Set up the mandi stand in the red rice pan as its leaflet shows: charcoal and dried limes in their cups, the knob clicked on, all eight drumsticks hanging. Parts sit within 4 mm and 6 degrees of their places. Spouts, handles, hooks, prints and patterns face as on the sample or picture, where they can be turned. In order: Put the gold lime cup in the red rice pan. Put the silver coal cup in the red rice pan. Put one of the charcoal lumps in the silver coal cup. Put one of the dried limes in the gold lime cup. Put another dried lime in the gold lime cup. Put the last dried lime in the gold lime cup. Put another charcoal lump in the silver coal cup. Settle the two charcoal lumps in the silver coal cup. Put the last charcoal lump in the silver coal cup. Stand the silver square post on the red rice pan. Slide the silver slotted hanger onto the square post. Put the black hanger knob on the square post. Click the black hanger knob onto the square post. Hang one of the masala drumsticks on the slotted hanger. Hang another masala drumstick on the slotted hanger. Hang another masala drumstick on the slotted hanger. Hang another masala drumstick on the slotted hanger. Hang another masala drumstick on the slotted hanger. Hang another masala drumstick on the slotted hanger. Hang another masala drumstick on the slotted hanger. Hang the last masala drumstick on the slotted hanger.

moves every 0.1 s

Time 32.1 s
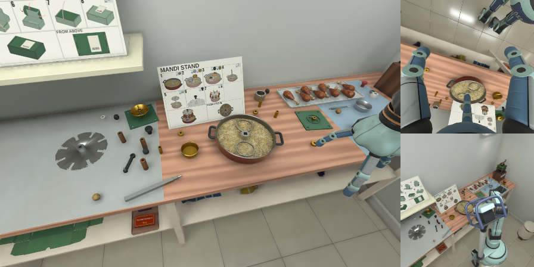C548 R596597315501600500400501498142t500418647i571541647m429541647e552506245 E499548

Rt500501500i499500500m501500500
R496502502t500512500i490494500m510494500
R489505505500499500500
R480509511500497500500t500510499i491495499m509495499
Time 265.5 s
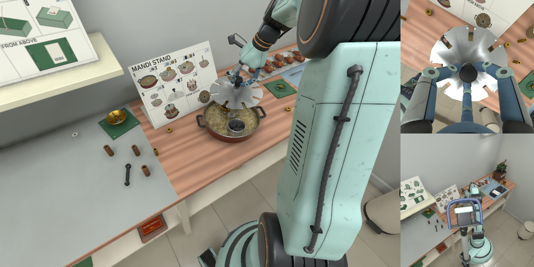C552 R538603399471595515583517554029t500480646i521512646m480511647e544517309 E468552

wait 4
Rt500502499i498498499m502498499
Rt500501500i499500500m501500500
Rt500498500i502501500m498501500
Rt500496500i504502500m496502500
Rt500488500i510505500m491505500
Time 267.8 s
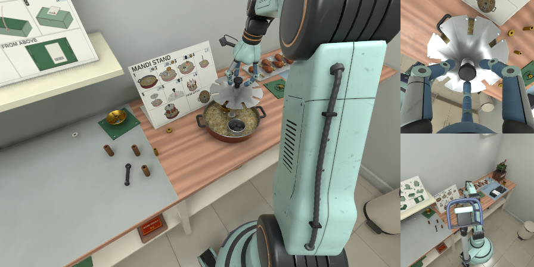C552 R538603400492600504585505553054t500465647i530517646m469517647e540519313 E468552

R500500501496500492500
R500500501497500494500
R500499500498500496500
hold
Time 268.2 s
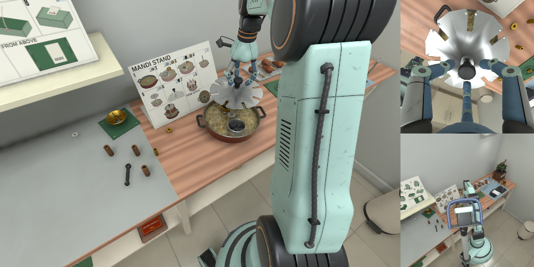C552 R539603400500600500585500552054t500465647i530517646m469517647e539521315 E468552

R500500500
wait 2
Rt500505500i496498500m505497500
hold
Rt500505500i496498500m505497500
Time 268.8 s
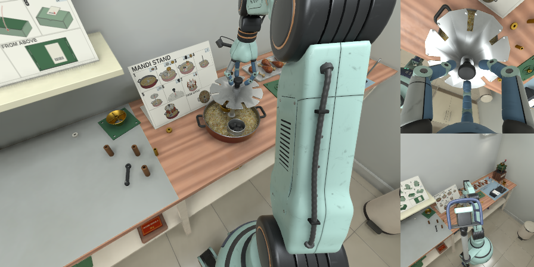C552 R539603400500600500585500552048t500469647i528516646m473516647e538521315 E468552

Rt500505500i496498500m505497500
Rt500505500i496498500m505497500
Rt500505500i496498500m505497500
Rt500505500i496497500m505497500
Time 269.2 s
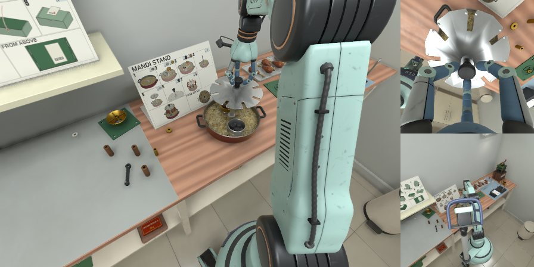C552 R539603400500600500585500552036t500475647i523514646m478512647e538521315 E468552

Rt500505500i496497500m505497500
Rt500500499i496497500m501500499
Rt500501500i499500500m502498499
Rt500513494i485492493m517490491
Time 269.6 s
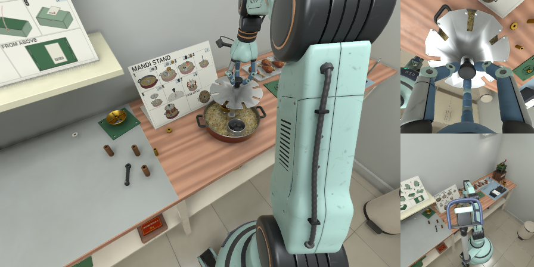C552 R539603400500600500585500552032t500476647i521512647m479512647e538521315 E468552

Rt500524489i474485484m529483482
Rt500524487i472484482m530483480
R500501500t500523488m529483481
R500502500
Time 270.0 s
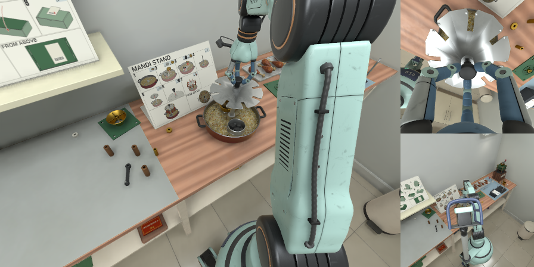C552 R539603400500600500585500552028t500479646i520511646m482511646e538521316 E468552

R500505500t500522489
R500507500t500523488i471483481m530482480
R500509500t500526485i468481477m533480475
R500512500t500529483i465480474m536478472
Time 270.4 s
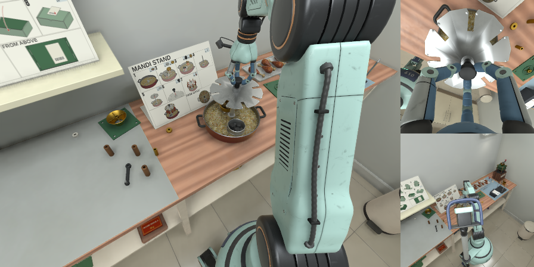C551 R539604400500600501585500553028t500479646i519511646m482511646e538521316 E468552

R500515500t500531482i464479472m537478470
R500517501t500530482
R500518501
R500517501
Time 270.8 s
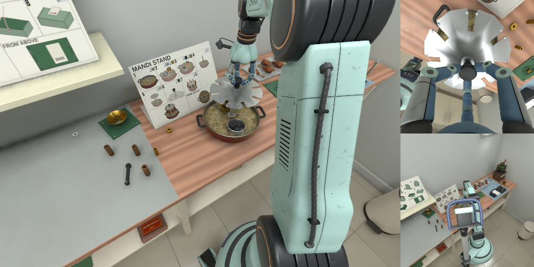C551 R539604401500600501585499553027t500480645i520512645m482511645e538521317 E468552

R500513501
R500509501
R500504501
R500500501
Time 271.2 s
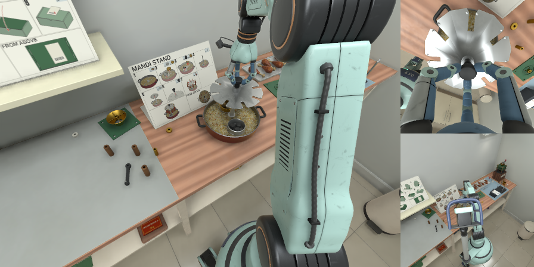C552 R539603400500600500585500553027t500479645i519511645m482511646e538521316 E468552

R500497501
R500495500
R500494500t500527485i467481476m534480474
Rt500530482i464479472m537478470
